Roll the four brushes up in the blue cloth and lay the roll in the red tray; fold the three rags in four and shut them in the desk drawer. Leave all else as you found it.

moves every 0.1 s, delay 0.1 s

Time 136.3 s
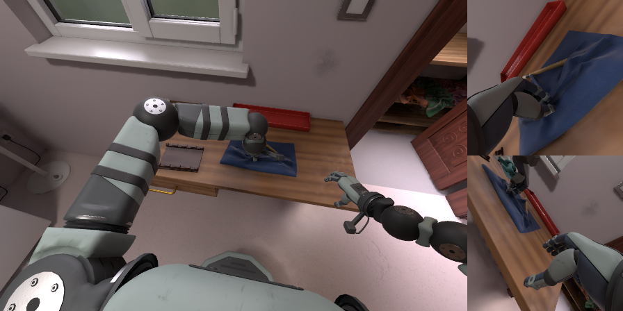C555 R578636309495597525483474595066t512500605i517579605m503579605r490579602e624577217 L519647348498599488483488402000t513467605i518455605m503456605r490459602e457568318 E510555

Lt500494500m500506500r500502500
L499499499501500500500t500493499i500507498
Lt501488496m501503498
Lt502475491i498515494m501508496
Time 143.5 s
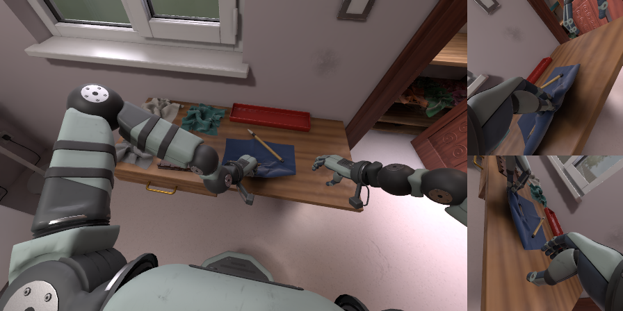C555 R570630322493599512446486583047t512509605i517568606m503569605r490569602e624572238 L514637325525596513446525419000t513464605i520455606m502462606r490462602e433559317 E510555

R484497514497485498500t501509499i500494499m500496499 L497502495498508502500
R484498513497485498500t500499500i501500500m500499500 L498502495499508501500
R483499512497486498500t500499500i500502500m500501500 L498503495499507501500
R481500512498487498500 L497503494499507501500
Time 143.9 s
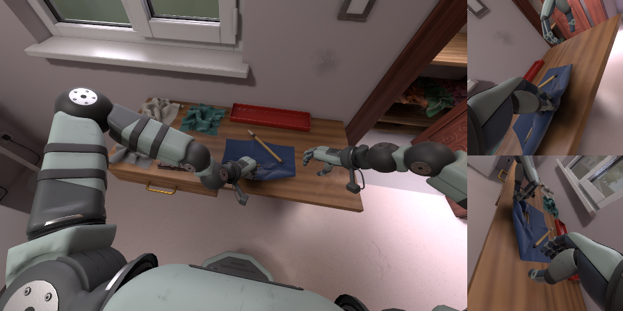C555 R563629328493600506428491569041t513512605i518566605m503567605r490569602e621568251 L514638323524597507437521426000t513464605i520455606m502462606r490462602e427560315 E510555

R481501512499488498500 L497503494499506502500
R480502512500488498500 L497503494500506502500
R479502511500488498500 L498503494500506502500
R478503511499488498500e483500528 L498504494500506502500
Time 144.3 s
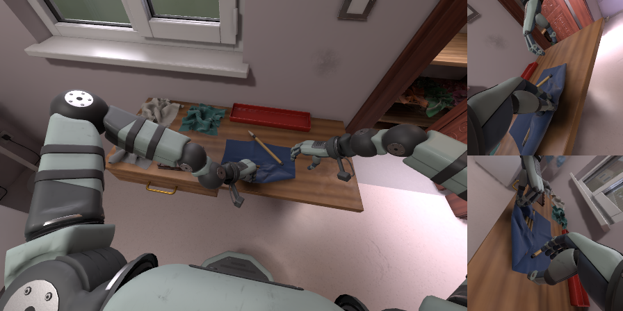C555 R555630333496600504417494555045t513511605i517568605m503568605r490569602e616566262 L513640320522598504429519432000t513464605i520455606m502462606r490462602e425561315 E510555

R478504511499488498500e481501528 L497504495500506502500
R477505511499487498500e478501529 L497504495499506502500
R476506511499487498500e476499528 L498503494499506502500e496505500
R475508510499488498500 L498504494500506502500e498505500
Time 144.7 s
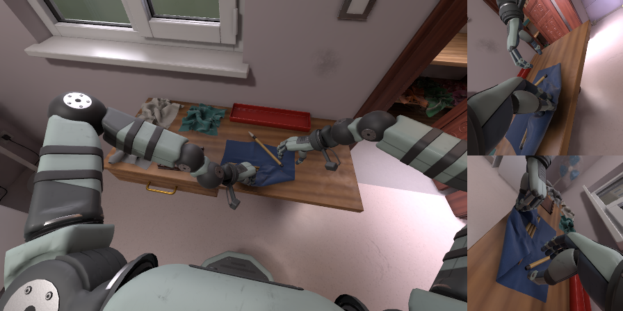C555 R546632338498600501408498538045t513511605i517568605m503568605r490569602e608566274 L512642318519598502423516438000t513463605i520455606m502462606r490462602e423562314 E510555

R477507509500489498500 L497504495500505502500e499504500
R485504505500493499500 L498502496500504501500
R494501501500497500500
hold
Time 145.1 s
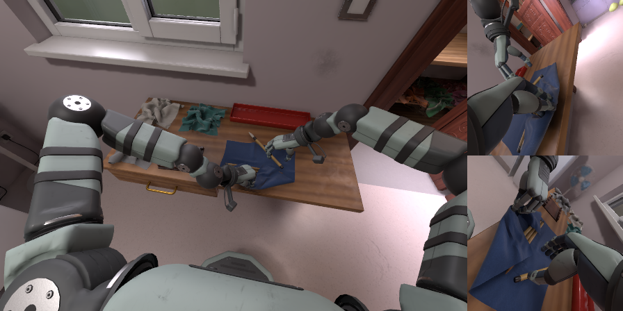C556 R538634341500600500403500526045t513511605i517568605m503568605r490569602e599565283 L511643317517599501419514443000t513463605i520455606m502462606r490462602e422564314 E510555

hold
hold
hold
R501500499
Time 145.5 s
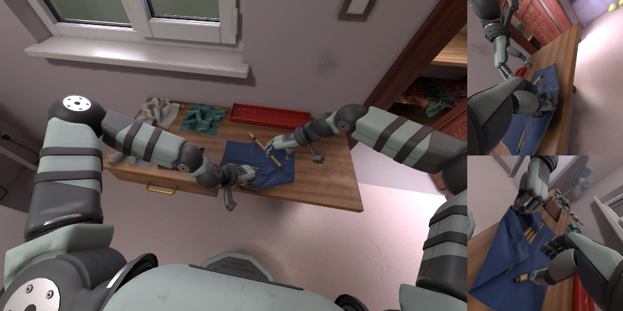C555 R538634342500600500403500526045t513511605i517568605m503568605r490569602e599565283 L511643317517599501419514443000t513463605i520455606m502462606r490462602e422564314 E510555

L500499499
hold
R500499499
hold
hold
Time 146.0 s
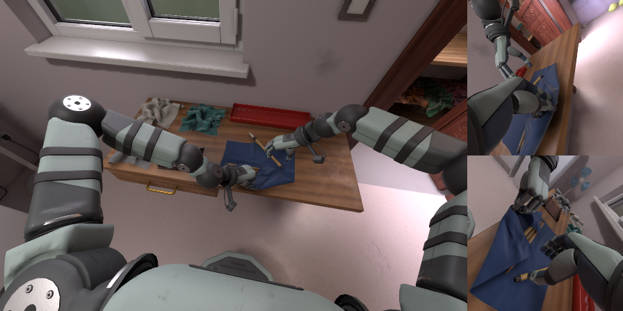C555 R539634342500600500403500526045t513511605i517568605m503568605r490569602e599566283 L511643317517599501419514443000t513463605i520455606m502462606r490462602e422564314 E510555

R494502493500499500500
R489505487500498500500
R488508486500498500500
R490510488500498500500
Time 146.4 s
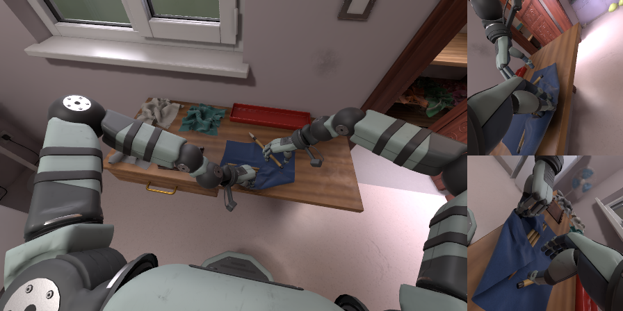C555 R536636339500600500403500524045t513511605i517568605m503568605r490569602e599566283 L511643317517599501419514443000t513463605i520455606m502462606r490462602e422564314 E510555

R493512490500498500500
R495512493500498500500
R498514495
R499515497
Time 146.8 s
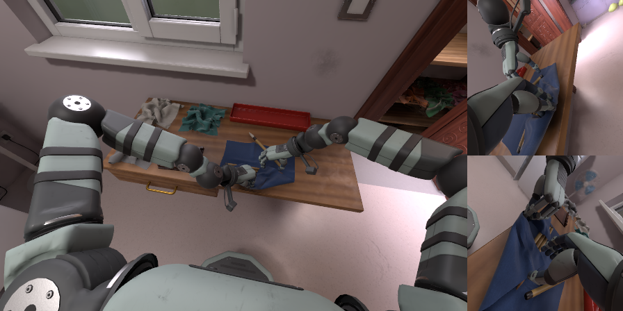C555 R533641336500600500402500522045t513511605i517568605m503568605r490569602e599568283 L511643317517599501419514443000t513463605i520455606m502462606r490462602e422564314 E510555

R500510498
hold
hold
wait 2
R500501499
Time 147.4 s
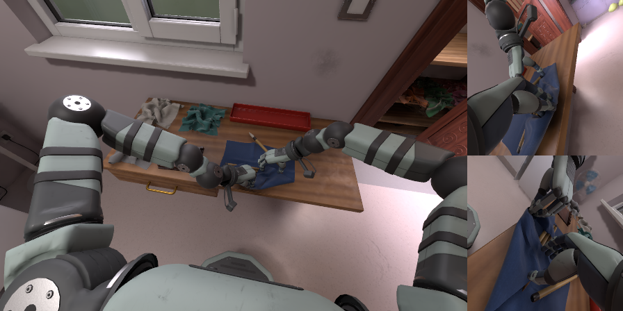C555 R533645335500600500402500521045t513511605i517568605m503568605r490569602e599570284 L511643317517599501419514443000t513463605i520455606m502462606r490462602e422564314 E510555

R500502499
R499502499
R499502499
R500502499
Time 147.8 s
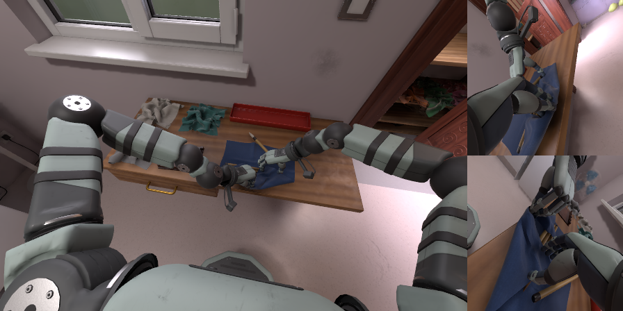C555 R533646335500600500402500521045t513511605i517568605m503568605r490569602e599571284 L511643317517599501419514443000t513463605i520455606m502462606r490462602e422564314 E510555

R500502499
R500502499
R500502499
R500502499
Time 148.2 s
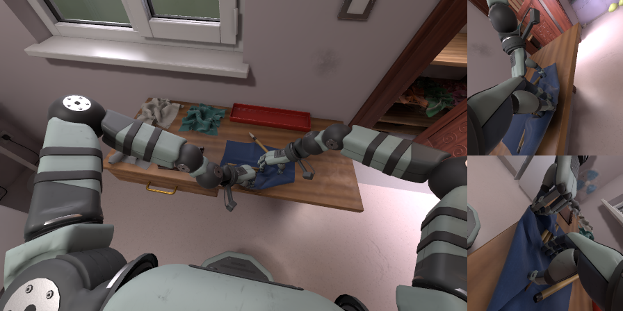C555 R533647335500600500402500521045t513511605i517568605m503568605r490569602e598571284 L511643317517599501419514443000t513463605i520455606m502462606r490462602e422564314 E510555

R500502498
R500499499
R500499499m500500501
Ri500501500
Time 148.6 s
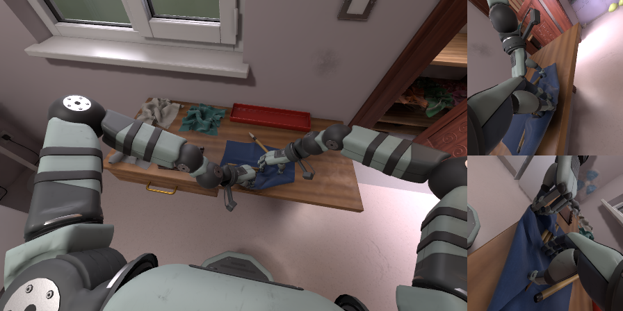C555 R533647335500600500402500521045t513511605i517568605m503568605r490569602e599572284 L511643317517599501419514443000t513463605i520455606m502462606r490462602e422564314 E510555

hold
hold
hold
hold
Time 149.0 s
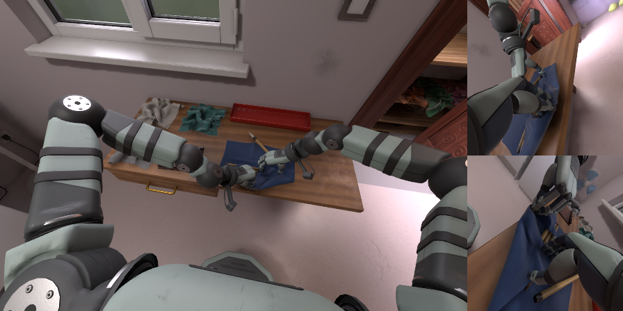C555 R533647335500600500402500521045t513511605i517568605m503568605r490569602e599572284 L511643317517599501419514443000t513463605i520455606m502462606r490462602e422564314 E510555

Rt500503500i500497500m500497500r500497500
Rt500505500i500495500m500495500r500495500
Ri500495500m500495500r500495500
Rt500505500i500495500m500495500r500495500
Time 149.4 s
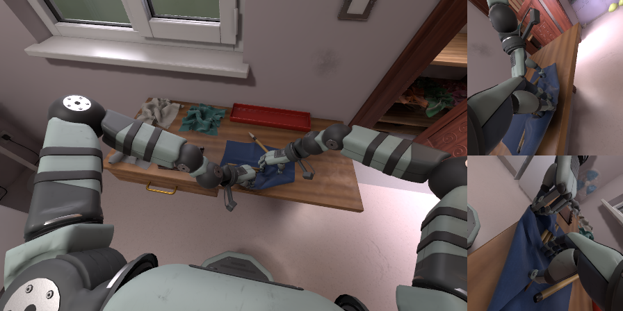C555 R533647335500600500402500521038t513514605i517565605m503565605r490565602e599571284 L511643317517599501419514443000t513463605i520455606m502462606r490462602e422564314 E510555

Rt500505500i500495500m500495500r500495500
Ri500495500m500495500r500495500
Rt500505500i500495500m500495500r500495500
Rt500505500i500495500m500495500r500495500
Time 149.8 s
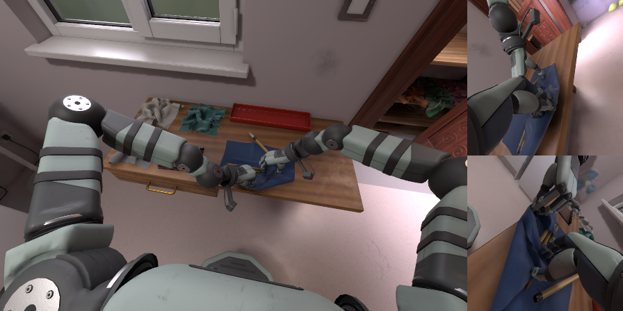C555 R533647335500600500402500521028t513518605i517559605m503559605r490559602e599571284 L511643317517599501419514443000t513463605i520455606m502462606r490462602e422564314 E510555

Rt500506500i500495500m500495500r500495500
Rt500506500i500495500m500495500r500495500
Rt500506500i500495500m500495500r500495500
Rt500506500i500495500m500495500r500495500
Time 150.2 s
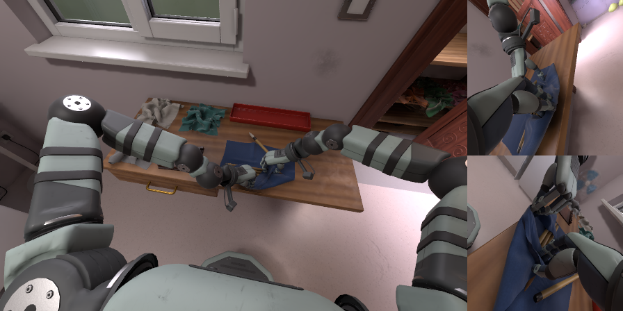C555 R533647335500600500402500521017t513524605i517554605m503553605r490554602e598571284 L511643317517599501419514443000t513463605i520455606m502462606r490462602e422564314 E510555

Rt500506500i500495500m500495500r500495500
Rt500506500i500494500m500495500r500494500
Rt500506500i500494500m500495500r500494500
Rt500507500i500494500m500495500r500494500
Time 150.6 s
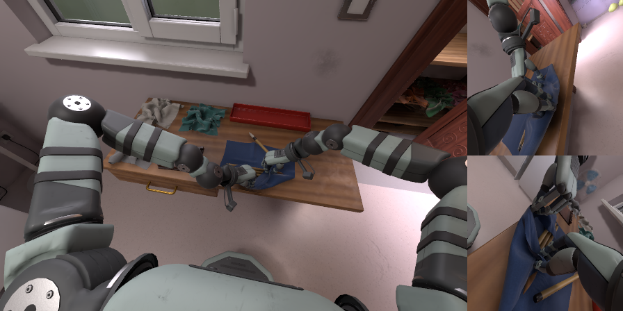C555 R533647335500600500402500521004t513531605i517548606m503547605r490547603e598571284 L511643317517599501419514443000t513463605i520455606m502462606r490462602e422564314 E510555

Rt500507500i500493499m500495500r500494500
Rt500502499i500493498m500495500r500495499
Rt500508497i500495498m500498499
Rt502521493i499488495m501494497
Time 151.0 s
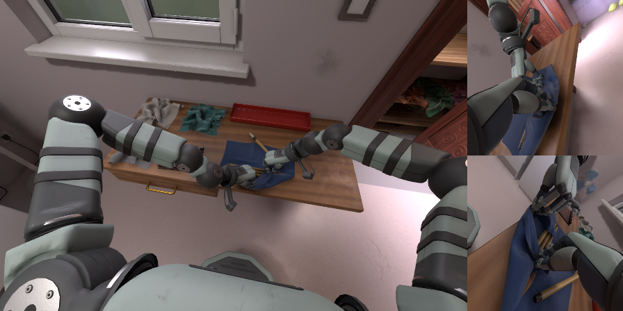C555 R533647335500600500402500521000t512532606i518543606m503541606r490539602e599571284 L511643317517599501419514443000t513463605i520455606m502462606r490462602e422564314 E510555

Rt503532487i498484493m501492496
Rt504536483i497482491m501491495
hold
hold
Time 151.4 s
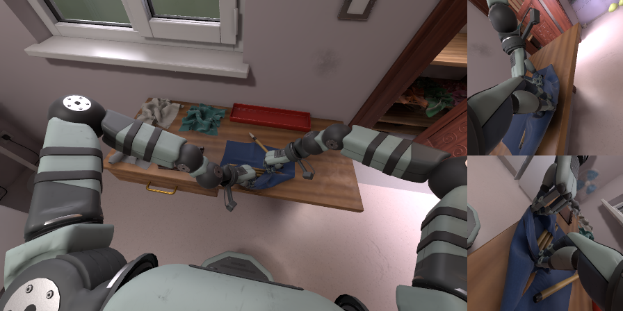C555 R533647335500600500402500521000t512534606i519543606m504541606r490539602e598571284 L511643317517599501419514443000t513463605i520455606m502462606r490462602e422564314 E510555

Ri497480490
hold
hold
hold
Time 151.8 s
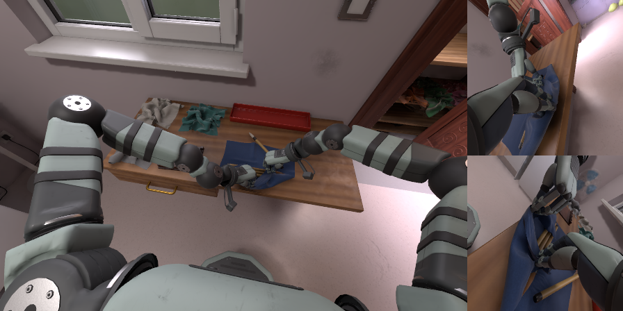C555 R533647335500600500402500521000t512535606i518543606m504542606r490539602e598571284 L511643317517599501419514443000t513463605i520455606m502462606r490462602e422564314 E510555

R500494498
R501488497500501500500
R502485496500502500500
R502487495500502500500
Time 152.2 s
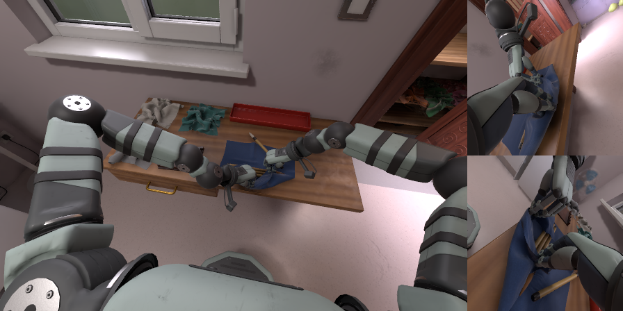C555 R534644334500600500403500522000t512535606i518543606m504542606r490539602e599570283 L511643317517599501419514443000t513463605i520455606m502462606r490462602e422564314 E510555

R502488494500502500500 L500500499
R503489493500503500500 L501500500
R505490492500504500500
R506491490500505500500 L501500499
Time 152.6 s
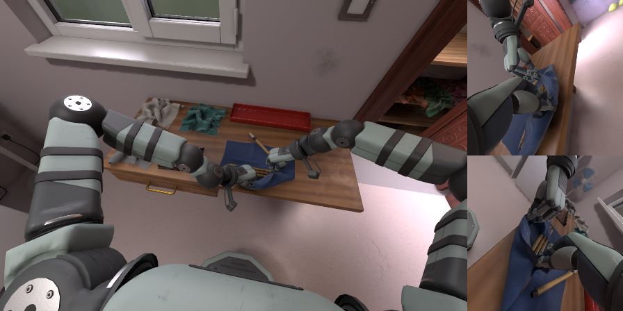C555 R535639332500600500403500526000t512535606i518543606m504542606r490539602e602567281 L512643317517599501419514443000t513463605i520455606m502462606r490462602e422564314 E510555

R506492488500505500500 L502500499
R506492488500505500500 L502500500
R506493488500504500500 L502500500
R505495488500504500500
